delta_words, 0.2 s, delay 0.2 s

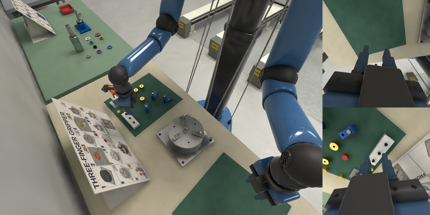R -179 664 460, 0 100 0, -7 0 -100, 28. L 246 540 90, 0 100 0, -26 0 97, 35. Base. Camera 763, -4 82 57, 100 5 0

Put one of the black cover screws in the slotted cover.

R right 9 down 30 near 28 tipnear 1 ccw 6 L right 0 B500500500
